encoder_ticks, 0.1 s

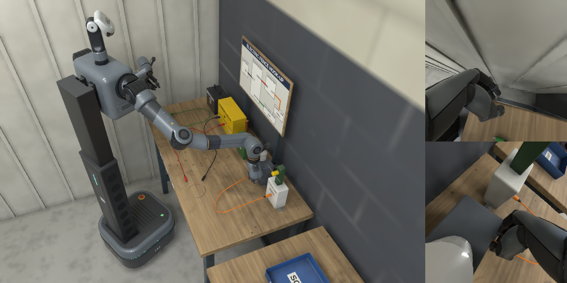R joints 0 58 1 61 54 -76 94, 377 -696 929, 25 43 -87, -41 -76 -50, 6, tips 16 36 123, 25 59 124, 6 59 124, -14 43 56. L joints 0 13 -16 116 0 -103 131, 498 228 1012, 41 -44 -80, 18 -82 54, 23, tips 17 -27 124, 25 -67 125, 6 -67 125, -13 -40 67. Torso joints 845. Base. Camera -619 -1348 2246, 53 51 -68, 68 -73 -1
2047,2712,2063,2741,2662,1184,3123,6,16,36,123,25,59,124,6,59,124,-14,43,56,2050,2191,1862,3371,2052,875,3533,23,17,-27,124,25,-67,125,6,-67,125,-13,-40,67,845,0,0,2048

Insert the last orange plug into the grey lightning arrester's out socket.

2048,2709,2064,2740,2655,1196,3133,0,24,73,104,23,39,115,6,41,114,-13,43,56,2051,2191,1862,3370,2052,875,3534,23,16,-27,124,25,-67,125,6,-67,124,-13,-40,67,845,0,0,2048
